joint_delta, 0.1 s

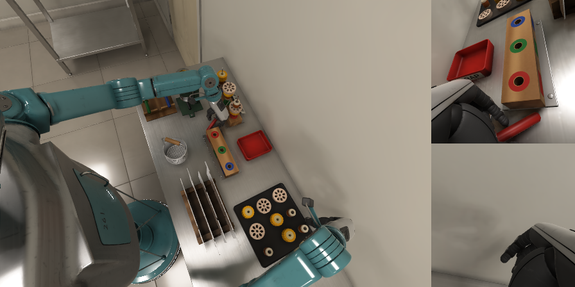R joints 50 26 -8 90 19 -91 41, 625 -340 196, 14 23 -96, 86 -52 0, 37, tips 15 11 124, 15 82 125, 6 44 74. L joints 64 14 -43 44 61 -77 -48, 593 173 26, -16 20 -97, -41 88 25, 15, tips 15 -26 124, 15 -69 126, 7 -44 74. Torso joints 323. Base. Camera 317 -204 822, 26 32 -91, 84 -53 5

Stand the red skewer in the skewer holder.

R500500500500500500500501t500500500i500500500m500500500 L500500500500500500500493t500496501i500506500m500500500 B500500500
